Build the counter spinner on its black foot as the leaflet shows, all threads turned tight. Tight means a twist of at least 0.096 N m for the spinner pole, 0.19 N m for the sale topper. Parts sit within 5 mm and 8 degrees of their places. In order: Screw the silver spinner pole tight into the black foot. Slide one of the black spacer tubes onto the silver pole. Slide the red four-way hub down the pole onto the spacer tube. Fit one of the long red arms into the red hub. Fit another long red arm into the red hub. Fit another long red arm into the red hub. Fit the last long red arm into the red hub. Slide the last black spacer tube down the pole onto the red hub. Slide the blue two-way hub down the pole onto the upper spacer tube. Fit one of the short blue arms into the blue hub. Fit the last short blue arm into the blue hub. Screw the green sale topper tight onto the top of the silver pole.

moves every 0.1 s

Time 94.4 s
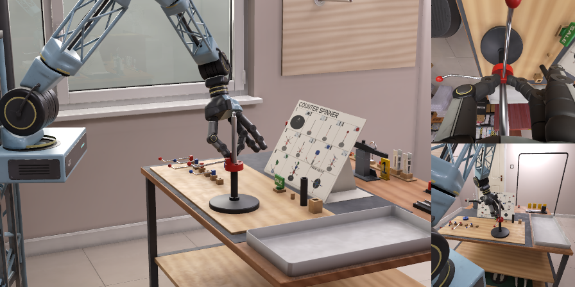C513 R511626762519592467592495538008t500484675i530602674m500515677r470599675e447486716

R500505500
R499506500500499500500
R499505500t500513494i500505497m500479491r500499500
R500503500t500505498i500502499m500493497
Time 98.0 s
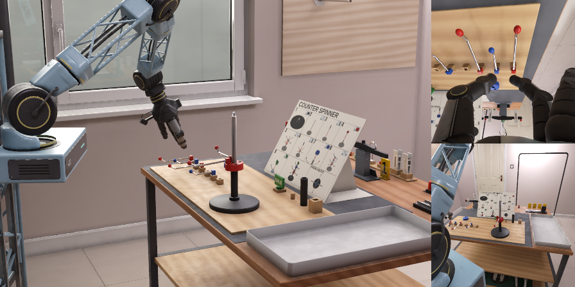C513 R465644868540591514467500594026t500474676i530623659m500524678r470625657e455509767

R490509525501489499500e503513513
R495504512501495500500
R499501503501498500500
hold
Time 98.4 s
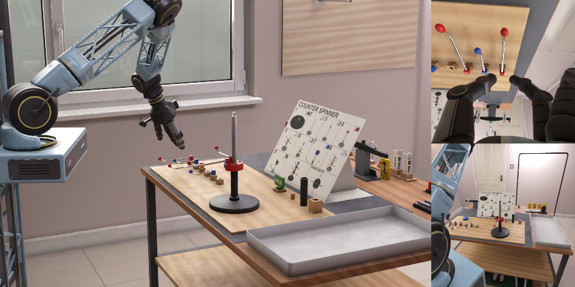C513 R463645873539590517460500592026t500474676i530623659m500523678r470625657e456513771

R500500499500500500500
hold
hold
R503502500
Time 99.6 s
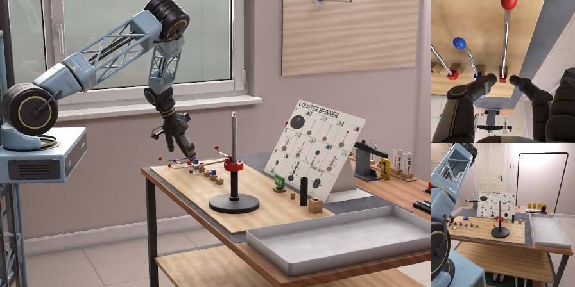C513 R474659877539590517461500592025t500475676i530622659m500523678r470625657e461525776

R501502500
Rt500505500m500496500
Rt500505500m500496500
Rt500505500m500496500
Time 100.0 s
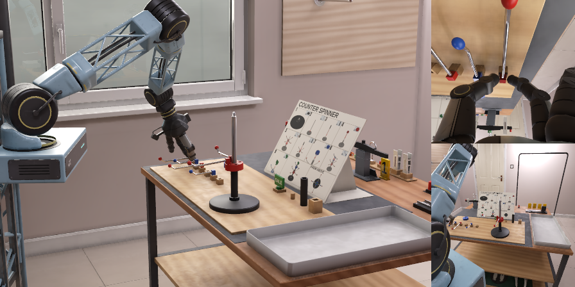C513 R474659877539590517460500592014t500480676i530622659m500518678r470625657e461525776

Rt500505500m500496500
Rt500499500m500496500
Rt500502499m500496499
Rt500510496i500499500m500486494r500496504
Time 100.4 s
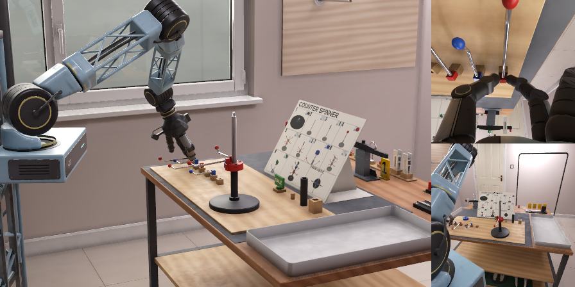C513 R474659877539590517460500592011t500481676i530622660m500516678r470625657e461525776

R500499500t500517493i500496503m500477489r500493506
R500493500t500519492i500493506m500473487r500493506
R500485500t500519492i500494504m500473487r500492506
R500480500t500518492i500495503r500492506
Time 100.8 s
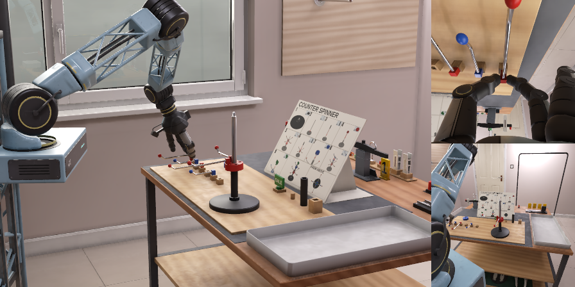C513 R474655877539590517460500592008t500484675i530612667m500515677r470616664e461523775

R500481500i500496503r500492506
R499488500i500492505r500492505
Rr500492505
Ri500497502r500492505
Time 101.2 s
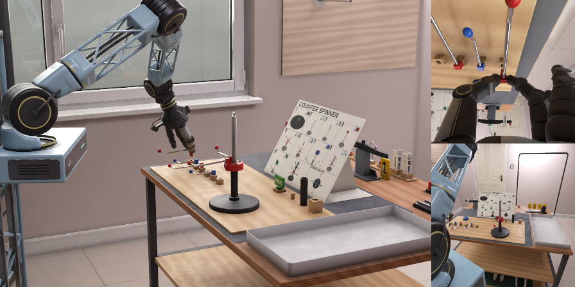C513 R474651877539590517460500592008t500484675i530604672m500515677r470606671e460520773

Ri500497501r500492505
R500499499
R503496493500504500500
R507491485500509500500i500495502r500498501e501493492
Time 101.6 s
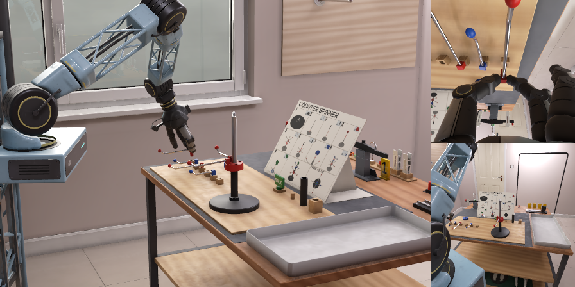C513 R475650875540590515464500593008t500484675i530601673m500515677r470599675e459519773

R512483473500517501500i500494503e500487485
R518478461500524501500e497481481
R520475455500528501500e494477478
R522473454499529501500e494478477
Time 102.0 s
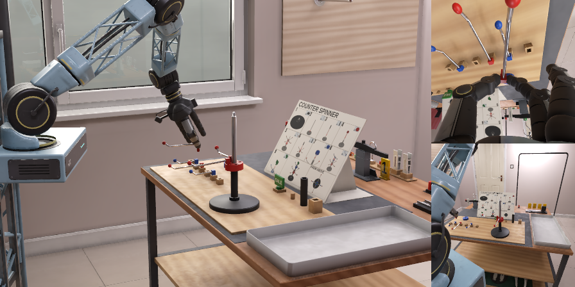C513 R482640858542591502499499600008t500484675i530596676m500515677r470599675e458511765

R522473454499529501500e495480477
R522473453499529501500
R522473453499529501500
R523473453500529501500
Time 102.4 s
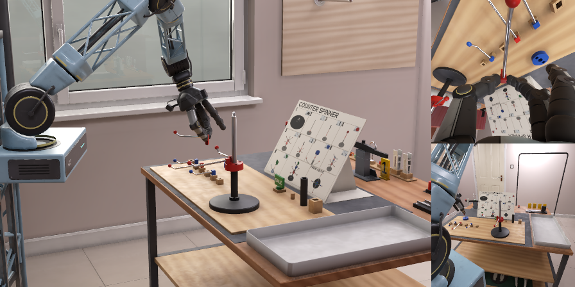C513 R491629838537591485541499591008t500484675i530596676m500515677r470599675e455502755

R523473453500529501500e496485475
R523473452500530501500e497488475
R523475453500530501500e496489477
R524476453500530501500e496490478
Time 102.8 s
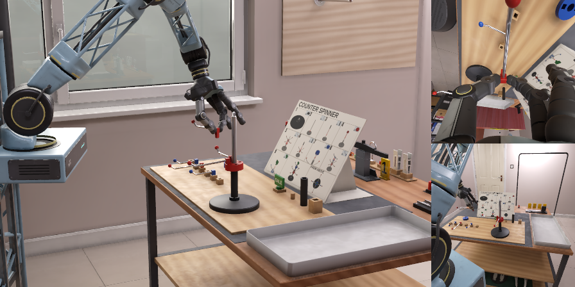C513 R501618817526592472576498565008t500484675i530596676m500515677r470599675e453495743

R524480453500532501500e499493481
R525484454500534501500e502497483
R525490455499536501500e506502485
R526495455499538500500e509506486
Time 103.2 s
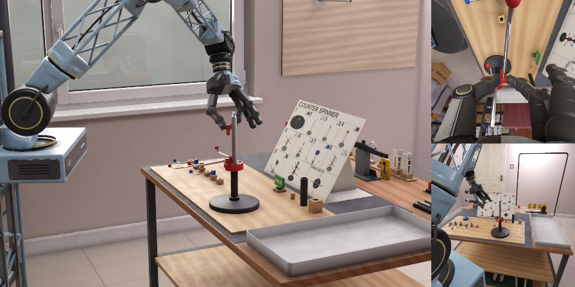C513 R511612797508593463598499519008t500484675i530596676m500515677r470599675e453494735

R525498457500539500500
R524499458500539500500
R521499459499539500500
R518500460499540500500e511508482
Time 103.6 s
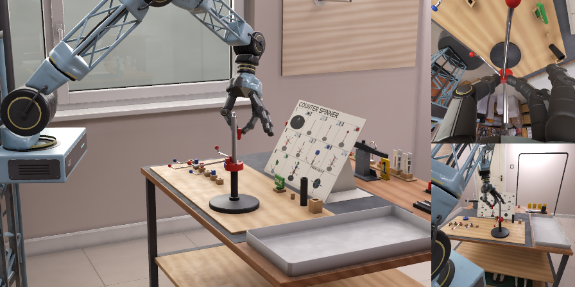C513 R520611779485593465592499460008t500484675i530596676m500515677r470599675e457497729

R515500463500540500500e510507479
R512501463500539500500e506505479
R505508467499535499500e502502481
R498517470498530499500
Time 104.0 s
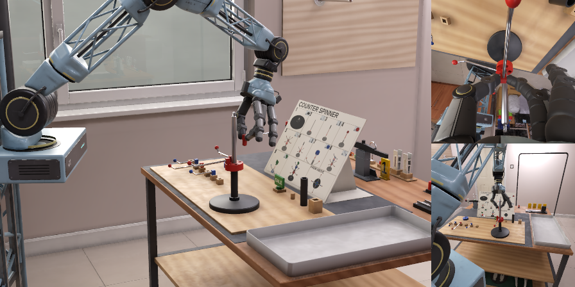C513 R523614764470593478556499417008t500484675i530596676m500515677r470599675e460499720

R492522478498522499500
R488522485498513499500
R491514493498506499500
hold
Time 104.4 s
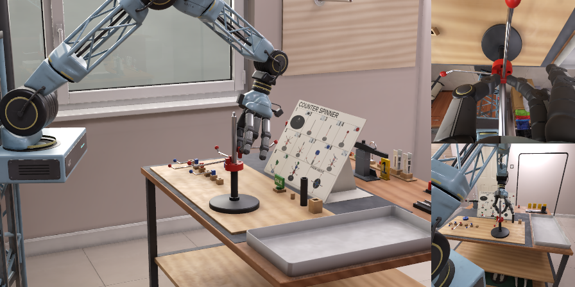C513 R520621759467592481540496408008t500484675i530596676m500515677r470599675e460498717

hold
hold
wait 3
R499503500500501499500
R500506500500503499500
